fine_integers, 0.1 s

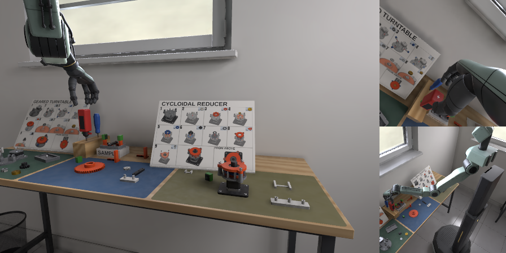R 591 534 1043, 0 0 -100, 98 18 0, 62, tips 20 15 148, 27 97 150, 5 97 150, -16 98 145. Base. Camera -147 -390 1096, 89 42 -17, 43 -90 -1
59060,53441,104315,20158,24073,-49,6239,1961,1543,14829,2681,9660,15005,500,9724,14977,-1573,9792,14525,0,0,0

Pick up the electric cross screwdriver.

58826,52795,102496,20367,23896,-52,6258,1964,1513,14831,2677,9655,15007,497,9761,14975,-1576,9773,14523,9,-1,-2
